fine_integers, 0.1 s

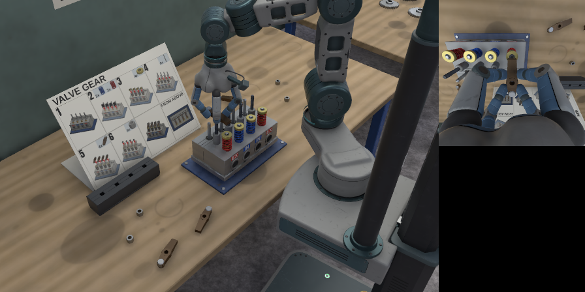R 428 58 211, 0 0 -100, 80 60 0, 29, tips 0 -24 157, 25 0 157, 0 24 157, -23 0 157. Base. Camera -172 883 996, 43 -61 -67, -82 -58 -1
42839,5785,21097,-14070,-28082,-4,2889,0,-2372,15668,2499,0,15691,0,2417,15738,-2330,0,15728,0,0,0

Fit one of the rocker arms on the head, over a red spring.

42804,5763,20888,-14080,-28079,-5,1403,0,-1908,15473,1701,0,15389,0,1549,15323,-1411,0,15329,7,1,-4
